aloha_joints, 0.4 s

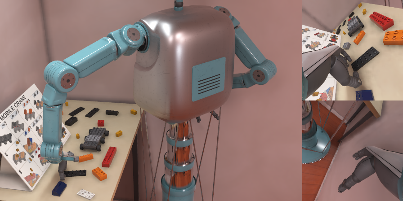R joints -51 14 -4 123 -2 -52 -10, 93 -275 -11, -28 -30 -91, 87 33 -38, 96, tips 15 -12 123, 21 106 124, 4 106 125. L joints -38 81 -46 75 44 41 12, 96 539 6, 0 0 -100, -86 50 0, 26, tips 17 -19 107, 16 -76 108, 7 -43 74. Torso joints 434. Base. Camera -1142 999 982, 72 -53 -45, -59 -80 -1
[-0.670, 1.419, -0.807, 1.313, 0.772, 0.714, 0.212, 0.27, 0.017, -0.019, 0.107, 0.016, -0.076, 0.108, 0.007, -0.043, 0.074, -0.883, 0.250, -0.076, 2.146, -0.042, -0.913, -0.175, 1.00, 0.015, -0.012, 0.123, 0.021, 0.106, 0.124, 0.004, 0.106, 0.125, 0.434, 0.000, 0.000, 0.000]

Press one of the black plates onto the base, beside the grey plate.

[-0.627, 1.372, -0.813, 1.267, 0.708, 0.700, 0.250, 0.27, 0.016, -0.019, 0.107, 0.016, -0.076, 0.108, 0.007, -0.043, 0.074, -0.883, 0.250, -0.076, 2.147, -0.043, -0.914, -0.175, 1.00, 0.015, -0.012, 0.123, 0.021, 0.106, 0.124, 0.004, 0.106, 0.125, 0.434, 0.000, 0.000, 0.000]
